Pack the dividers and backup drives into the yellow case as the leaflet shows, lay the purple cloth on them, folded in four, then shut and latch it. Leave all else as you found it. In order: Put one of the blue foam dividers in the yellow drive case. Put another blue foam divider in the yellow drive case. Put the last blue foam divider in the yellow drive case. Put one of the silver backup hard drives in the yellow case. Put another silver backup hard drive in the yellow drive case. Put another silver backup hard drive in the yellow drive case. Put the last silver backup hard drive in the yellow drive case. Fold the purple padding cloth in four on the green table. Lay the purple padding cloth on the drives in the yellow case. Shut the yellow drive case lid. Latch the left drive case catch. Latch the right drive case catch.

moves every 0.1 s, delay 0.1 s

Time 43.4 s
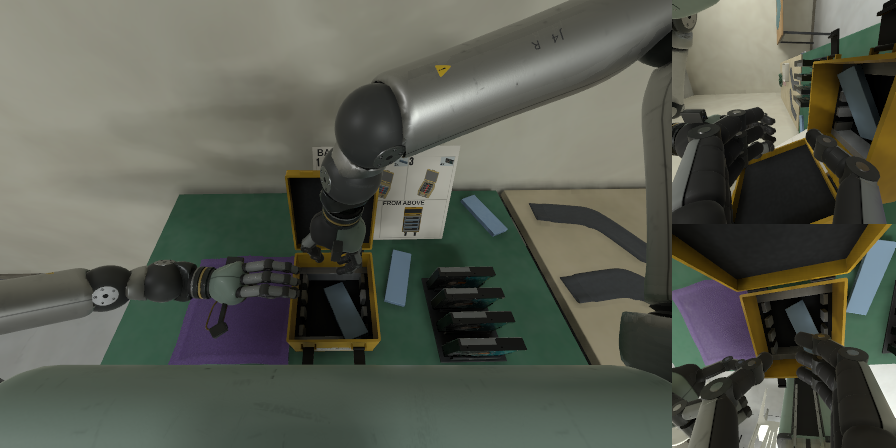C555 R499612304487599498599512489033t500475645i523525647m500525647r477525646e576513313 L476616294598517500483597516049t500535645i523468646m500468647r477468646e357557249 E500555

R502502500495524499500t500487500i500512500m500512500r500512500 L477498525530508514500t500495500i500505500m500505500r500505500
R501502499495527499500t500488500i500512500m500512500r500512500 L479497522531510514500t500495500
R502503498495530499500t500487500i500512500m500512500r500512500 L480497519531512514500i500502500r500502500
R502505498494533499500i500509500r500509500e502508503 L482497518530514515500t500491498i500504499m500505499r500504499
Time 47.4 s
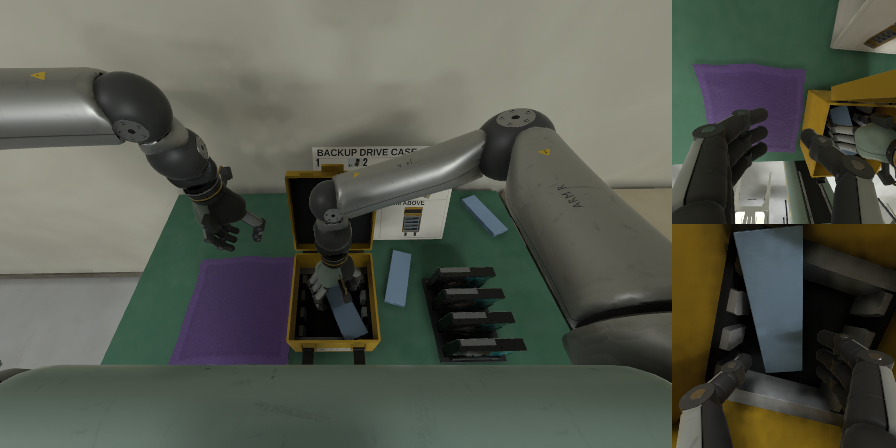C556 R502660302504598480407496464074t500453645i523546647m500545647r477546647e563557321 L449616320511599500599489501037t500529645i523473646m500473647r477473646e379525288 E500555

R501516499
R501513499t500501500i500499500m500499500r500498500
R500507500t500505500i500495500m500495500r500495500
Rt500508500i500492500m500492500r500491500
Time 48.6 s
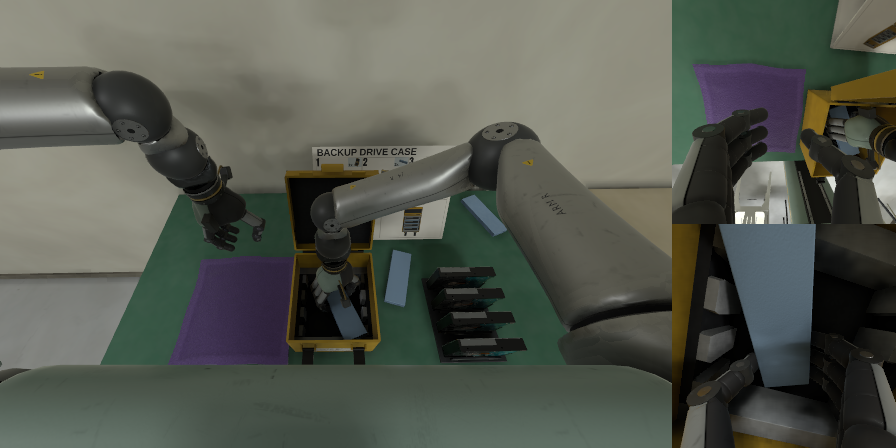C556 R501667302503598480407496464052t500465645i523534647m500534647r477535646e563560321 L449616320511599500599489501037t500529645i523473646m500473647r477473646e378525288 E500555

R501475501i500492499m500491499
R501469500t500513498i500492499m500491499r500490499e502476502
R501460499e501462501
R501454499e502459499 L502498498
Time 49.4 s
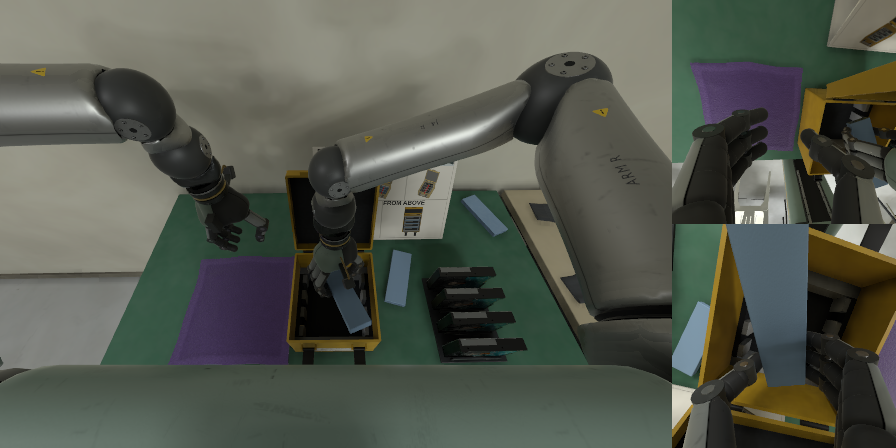C556 R502635303500598481407493465043t500469645i523530646m500530647r477530646e574538320 L454614319511599500599489501037t500529645i523473646m500473647r477473646e383522292 E500555

R512487505503510522500t500503499i500499500m500499499r500498499e571512482 L545482485
R512489506503510525500t500502499e577519473 L548480483
R511490506503510527500t500503500e579524463 L548479481
R510491505503510528500t500506499i500497500m500497500r500496500e575529453 L548478480
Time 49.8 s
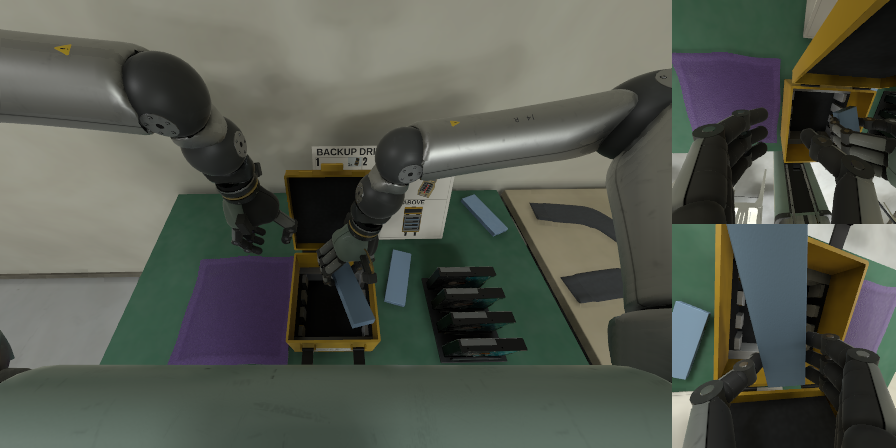C556 R504629306465593488410463478044t500468644i523530646m500530646r477530646e605545309 L472606312510599500599490501037t500529645i523473646m500473647r477473646e397514300 E500555

R511492504502510527500t500509498i500496499m500495499r500495499 L547479479
R510491505501510527500t500510498r500494499 L544480479
R510491506500510528500t500511498i500494499m500493499r500492499 L539485480e539485508
R509492505500509528500t500510498m500494499r500493499 L531492483
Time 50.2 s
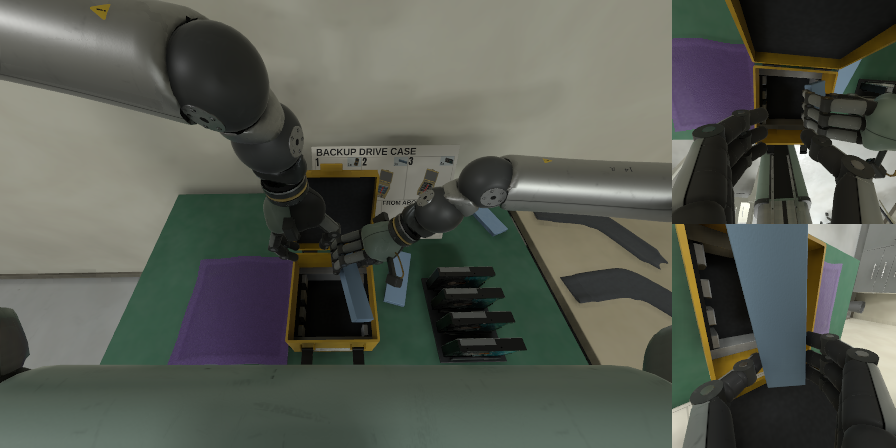C556 R508624309429571498430430490043t500469644i523530646m500530646r477530646e630557285 L492597304510600500600490500037t500529645i523473646m500473647r477473646e415506305 E500555

R508493506500509528500t500509498i500495499r500494499 L518502490
R507493506500508528500t500507499i500497500m500496500 L505510496
R505492506500507527500t500506499i500498500m500497500r500497500 L498509499
R503493505500506525500t500504499i500499500m500498500
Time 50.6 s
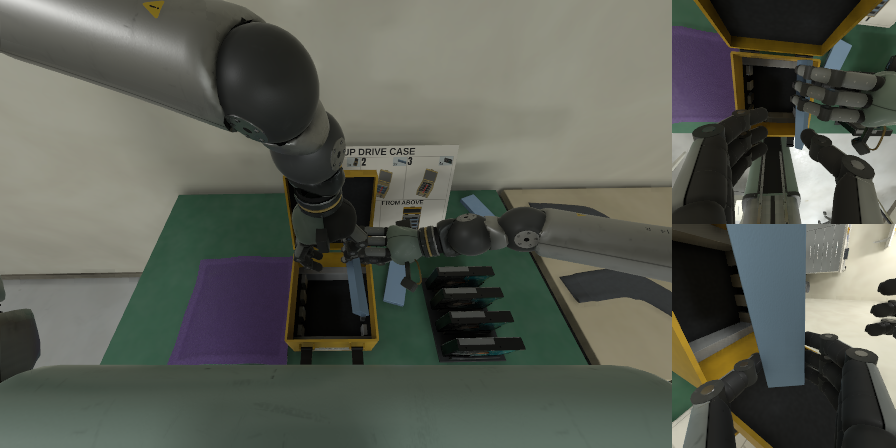C556 R511620313407536509464407498042t500469645i523529646m500529646r477529646e638565268 L499599301510600500600490501037t500529645i523473646m500473647r477473646e420507308 E500555

R493494503500505520500t500503500m500499500r500498500
R482496501499503514500t500502500e491517512
R477498500499501507500t500502500i500499500m500499500r500498500e488514518
R478499500500501502500i500501500e490511515 L499500500
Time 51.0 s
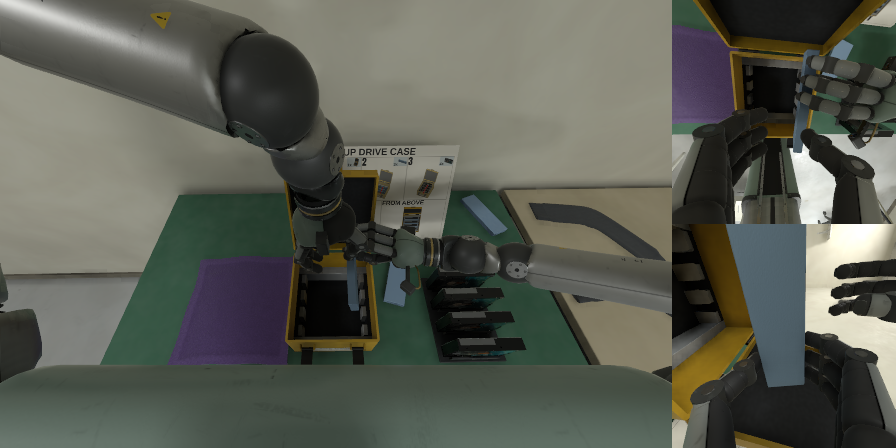C556 R507617314402511515489401500044t500468645i523529646m500529647r477529647e636572271 L499599300510599500599490501037t500529645i523473646m500473647r477473646e420507308 E500555

R486499498e494506508
Ri500499500
Rt500504499
Rt500505499i500498500r500497499
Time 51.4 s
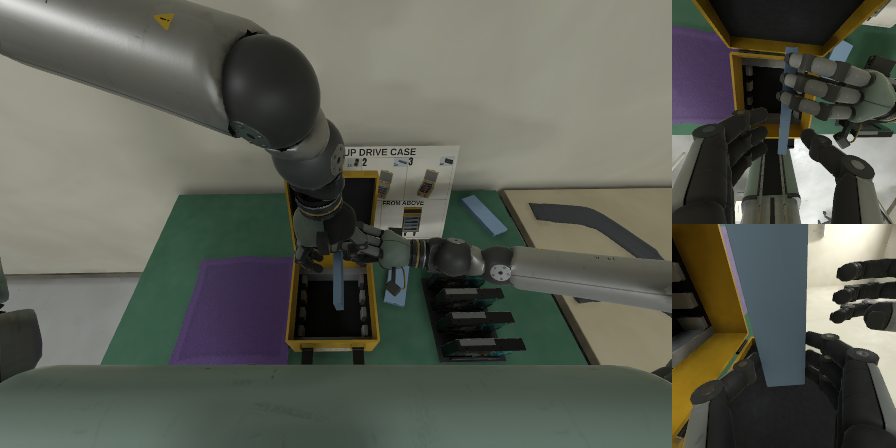C556 R503617314402510516490401500045t500467645i523530647m500530647r477530647e635573272 L499600301510599500599490501037t500529645i523473646m500473647r477473646e421507308 E500555

hold
Rm500497499r500496499
R498499500t500506499 L497499499
R497499500i500497499 L496499499
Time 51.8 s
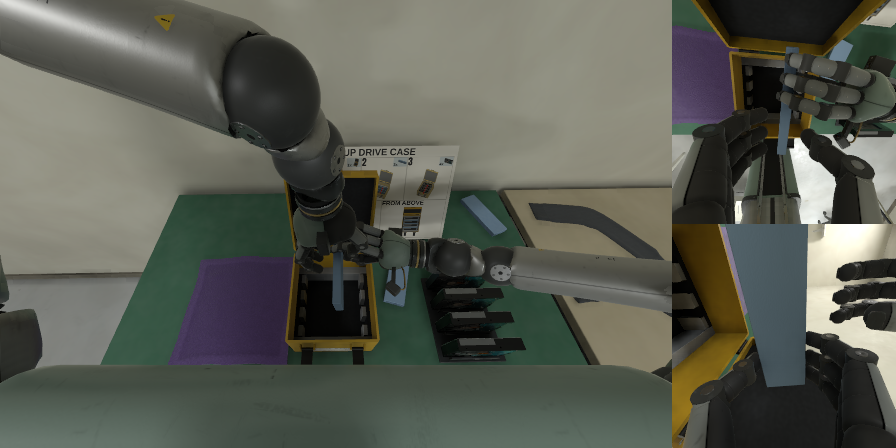C556 R503617314402510516490401500045t500467645i523530647m500530647r477530647e634573272 L499600301510599500599490500037t500529645i523473646m500473647r477473646e420507307 E500555

R497499499
hold
Rt500507499
R499500499
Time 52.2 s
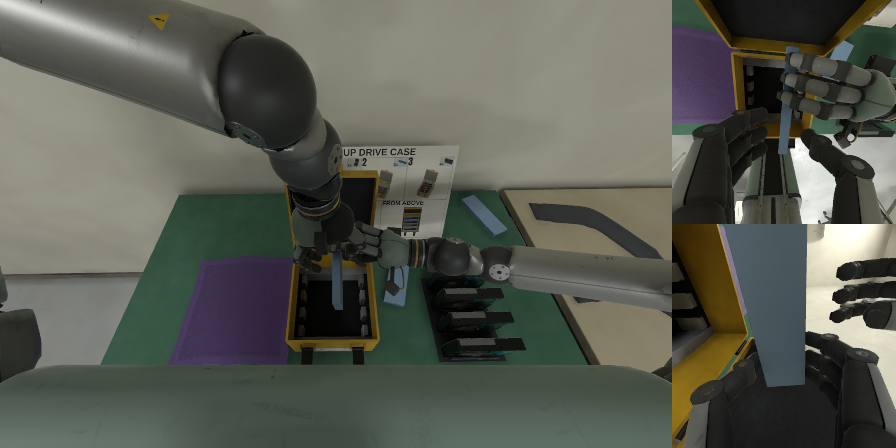C556 R503617314402510516490401500044t500468645i523530646m500530646r477530647e634574273 L499600301510599500599490500037t500529645i523473646m500473647r477473646e420507307 E500555

L499501499t500499500i500501500m500502500r500501500
L500507499t500495500i500504500m500505500r500504500
L501514500
L502520501t500498500i500501500m500501500r500501500
Rt500505499i500498500 L503522501t500494498i500503499m500503499r500503499
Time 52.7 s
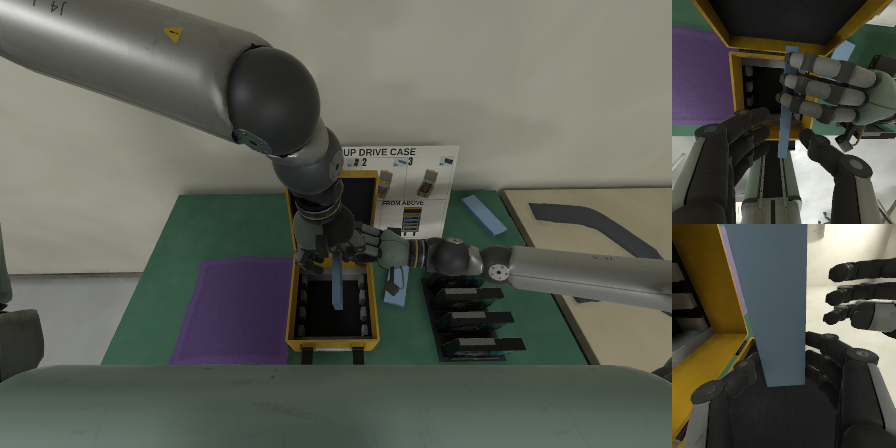C556 R502617314402510516489401500044t500468645i523530646m500530646r477530647e634574273 L499604301510599500599490501030t500525645i523476646m500477647r477477646e422511310 E500555

L502520500t500500501i500499500m500501500r500499500
Rt500504499i500499500m500498500 L501516499t500496499i500502500m500502499r500502500
L500509499t500501501i500500501m500500501r500500501
Rr500497499 Lt500497500i500504500m500504500r500504500
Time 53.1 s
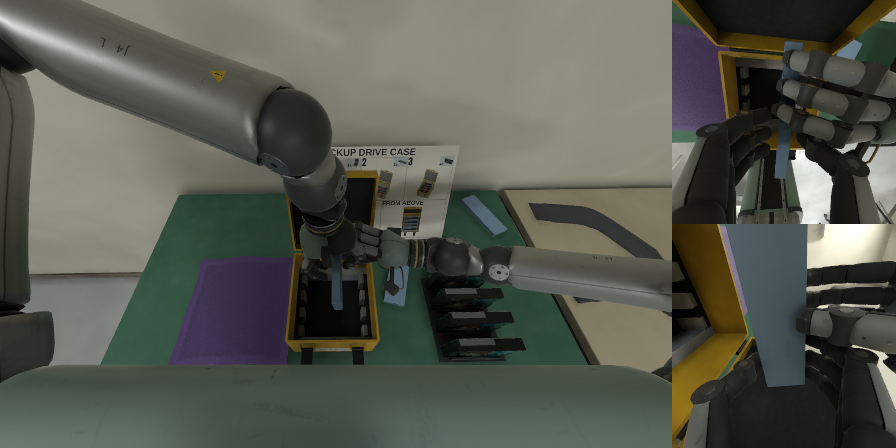C556 R502617314402510516490401500044t500468645i523530647m500530647r477530647e634574272 L500612301510599500599490501026t500523644i523477646m500479646r477477646e424515312 E500555

Rt500505499 Lt500494500i500507500m500507500r500507500
Ri500498500 Lt500496500i500510500m500505500r500510500
Rt500506499m500497500r500496500 Lt500496500i500504500m500505500r500504500
Rt500507498 Lt500496500i500505500m500504500r500505500
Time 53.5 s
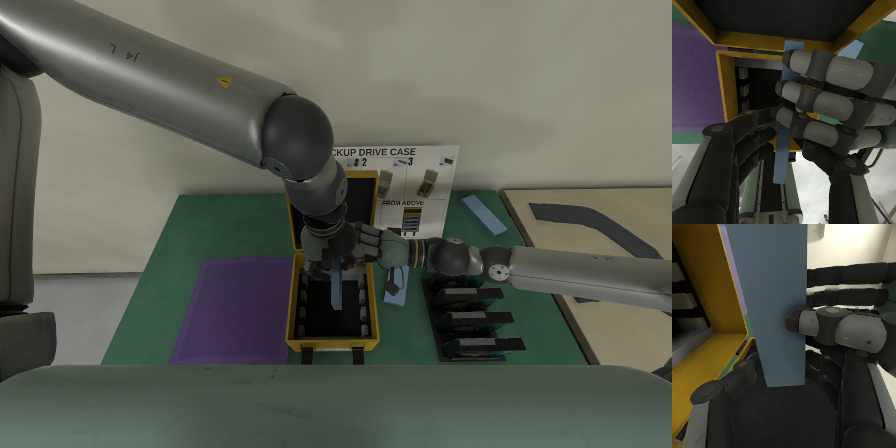C556 R502617314402510516490401500045t500468645i523530647m500530647r477530646e634574273 L500613301510599500599490501017t500519644i523484647m500484646r477484647e425515313 E500555

Ri500497499r500495499
Lt500501500i500501500m500501500r500501500
Rt500506499 Lt500496498i500502499m500502499r500502499
Ri500498500m500497499r500496499 Lt500490496i500504498m500505498r500504498
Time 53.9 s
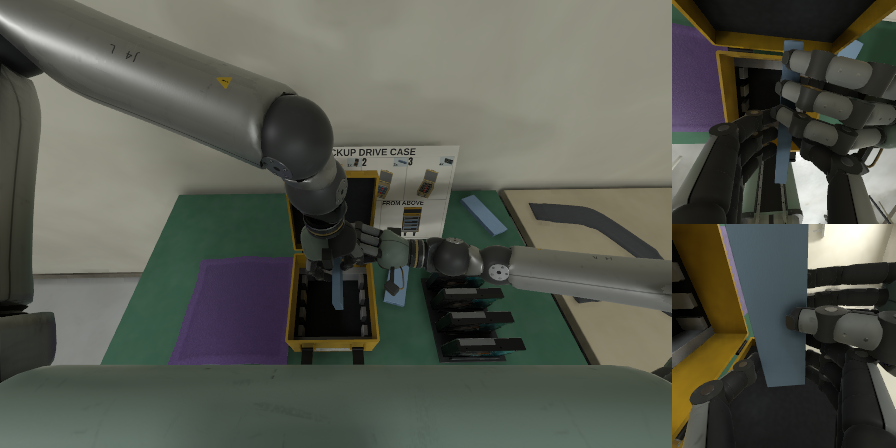C556 R502617314402510516490401500044t500468645i523530646m500530647r477530646e634574273 L500613302510599500599490501014t500518645i523486647m500486647r477486647e424515313 E500555

Lt500487495i500505498m500506498r500505498
Rt500505499r500497499 Lr500505498
Rt500502500i500499500m500499500r500499500 Li500506498m500506498r500506498
Rt500500499i500499500m500500501r500499500 Lm500507498
Rt500500499i500500499m500500501r500499500 Lr500506498
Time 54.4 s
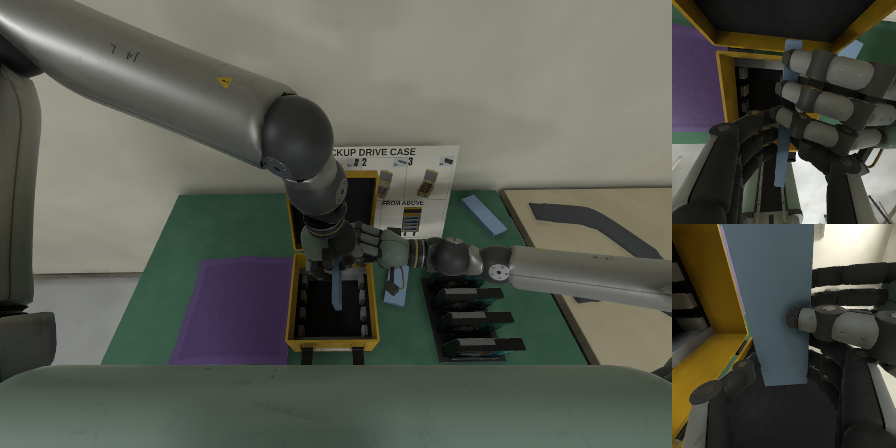C556 R502617314402510516489401500047t500466645i523531647m500531647r477531647e634574273 L500613302510599500599490501009t500514644i523488646m500488646r477488646e425515313 E500555

Rt500500499m500500499r500500499
Rt500500501i500500499m500500499
Rt500498501i500502500m500502500r500502500
Rt500495500i500506500m500507500r500507500
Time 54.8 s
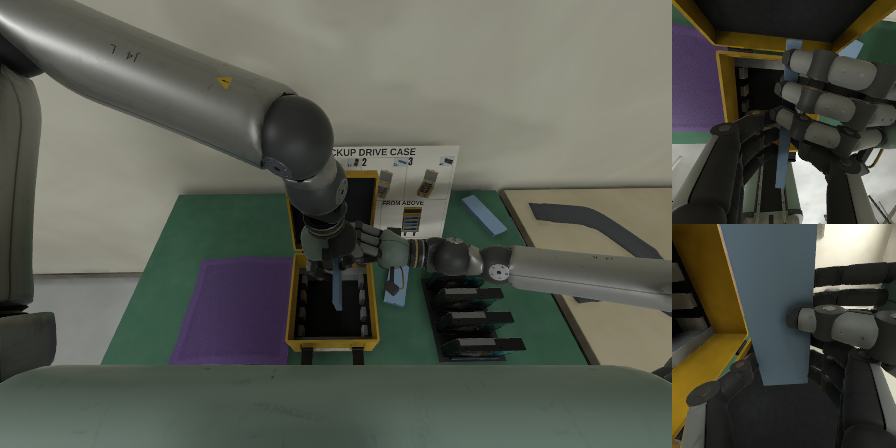C556 R502617314402510516489401500053t500463645i523534646m500534647r477534646e634574273 L501613302510599500599490501008t500514644i523488646m500489646r477489646e425515313 E500555

Rt500491500i500510500m500511499r500510500
Ri500508500m500508499r500508500
Rt500496500i500504500m500503500r500504500
Rt500499500r500501500
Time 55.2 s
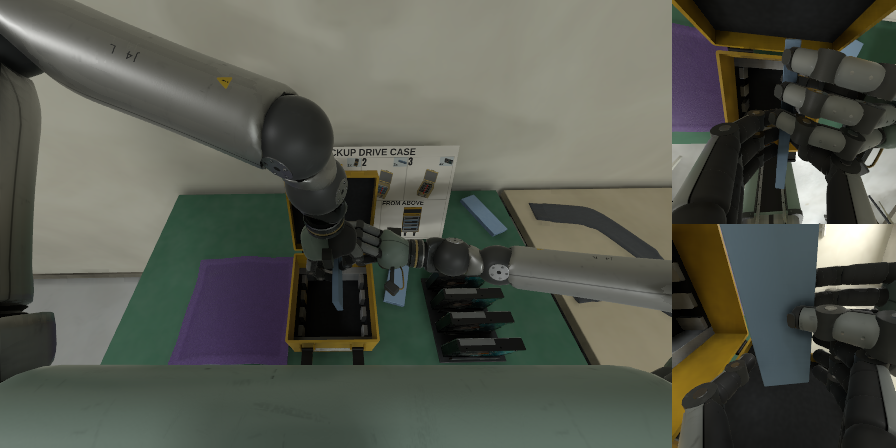C556 R502617314402510516489401500068t500456645i523542646m500542647r477542646e634574273 L500613302510599500599490501008t500514644i523488646m500489646r477489646e425515313 E500555

R500499499t500501500m500499500r500499500
R508498497
R519497495
R534496492500499500500
R543496488501497498500 L499499498500499500500
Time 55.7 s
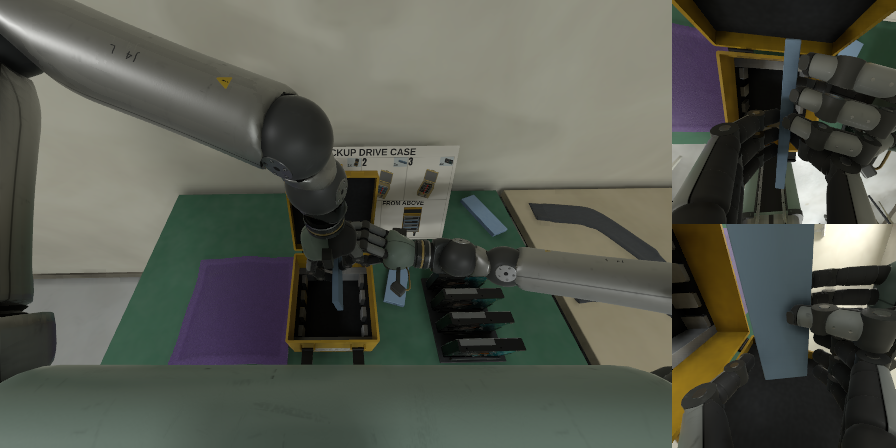C556 R509617313402510516490401500066t500457645i523542646m500541647r477541646e639570265 L501613301510599500599490501008t500514644i523488646m500489646r477489646e425515312 E500555

R539499481502492494500 L499500498500496500500
R528502476502487491500 L499501499501493500500
R520503475503484489500 L498502500500489501500
R515503475503484488500 L498503500500485501500e506499500
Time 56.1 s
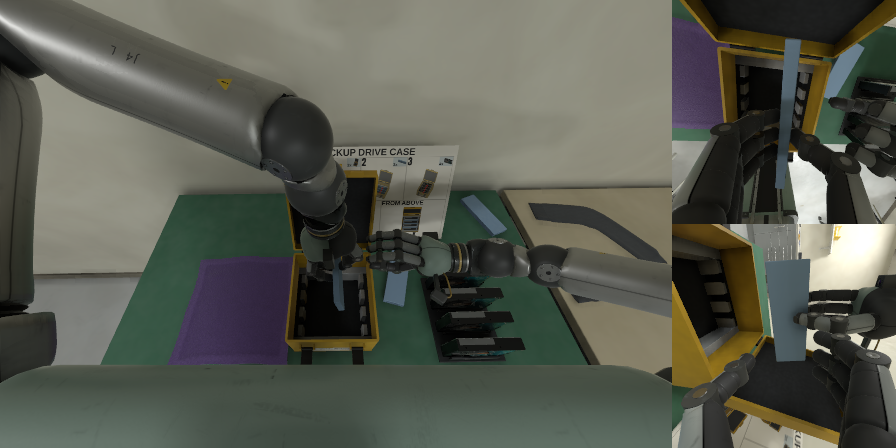C556 R525617304402522500478403494066t500457645i523542646m500541647r477541646e643561256 L500613302509600501599491511008t500514644i523488646m500489646r477489646e425516313 E500555

R514503475503484488500 L498504499500479502500
R514503474503484488500 L498505498500474502500
R513504475503484489500 L498506498500470503500
R512503477502485490500 L497506499500467503500
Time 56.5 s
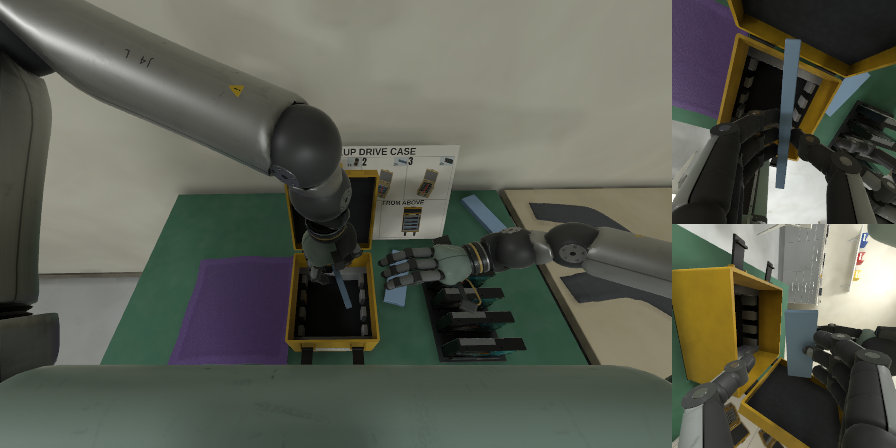C556 R532619292410538480465408482066t500457645i523542646m500541647r477541646e644557254 L500615302505600503588494547008t500514644i523488646m500489646r477489646e429516314 E500555

R509502482502489492500 L498506499500466503500e513502503
R506502488501492494500 L498507499500465503500e518491498
R503501493 L498507499500465504500e517492499
L498507499500466503500e512502502
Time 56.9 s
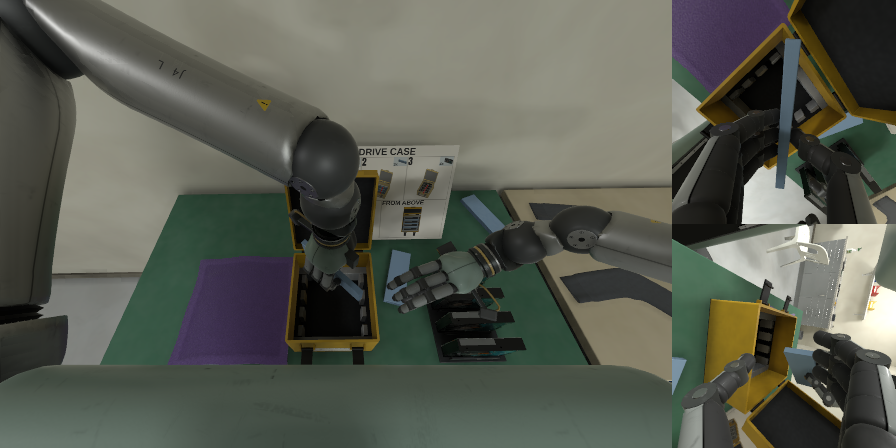C556 R535621287416546470460411477066t500457645i523542646m500541647r477541646e644556255 L499618302499600504559497581008t500514644i523488646m500489646r477489646e436515314 E500555

L498507499500467503500e509507504
R498499500 L497506500500470503500e509508503
R498499500501500499500 L498507501500475502500e507505502
L499510502500480502500e510498499
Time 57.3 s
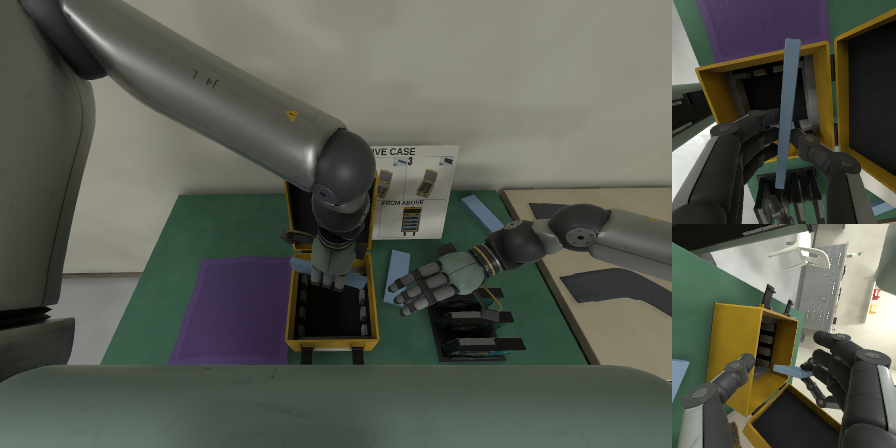C556 R535621287416546470460411477066t500457645i523542646m500541647r477541646e644556255 L498621302493600501515500599008t500514644i523488646m500489646r477489646e439517315 E500555

L502521508500487501500e513504502
L505531513
L504534512500499500500
L501531506
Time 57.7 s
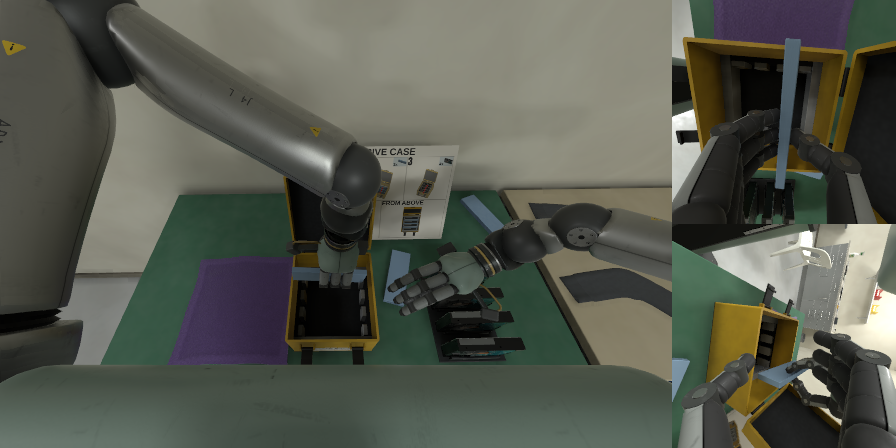C556 R535621287417547470459412476066t500457645i523542646m500541647r477541646e644556256 L500632306491600500500500600008t500514644i523488646m500489646r477489646e445523318 E500555

L499526501
L499519499e501519505
L499509499e499513503
hold
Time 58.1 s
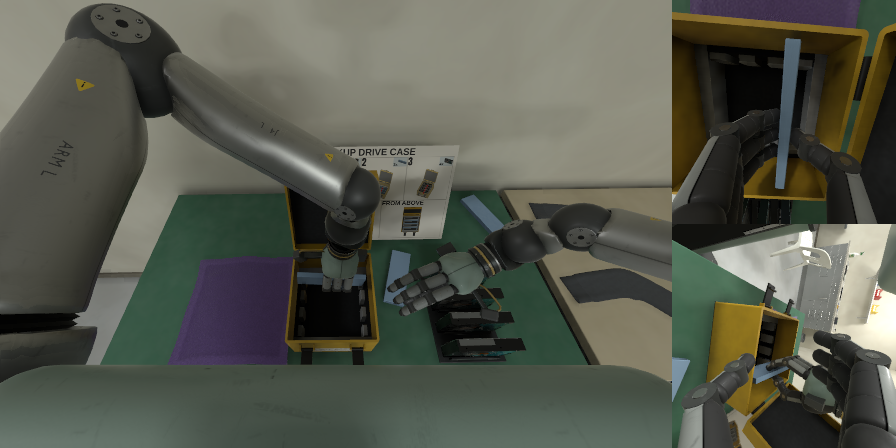C556 R535621287417547470459412476066t500457645i523542646m500541647r477541646e644556255 L500642307491600500499500600008t500514644i523488646m500489646r477489646e446530319 E500555

hold
hold
hold
R501502502499501497500t500498500i500502500m500502500r500502500 L500503500498500500500
R503505507499502493500t500495500i500505500m500506500r500506500 L501506501495499499500
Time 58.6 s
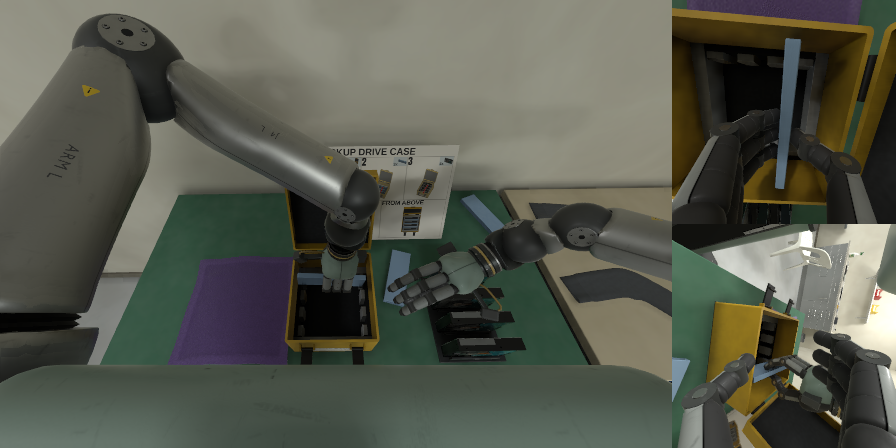C556 R535621287417548470458412477067t500457645i523542646m500541647r477541646e644556256 L500643308491600499500501600008t500514644i523488646m500489646r477489646e446531320 E500555

R505509514498503489500t500493500i500507500m500508500r500508500 L501507502495499499500
R508513521498505484500t500494500 L500506502496499499500
R511516528497508479500e492495526 L501507500
R512517532497510476500 L501507499
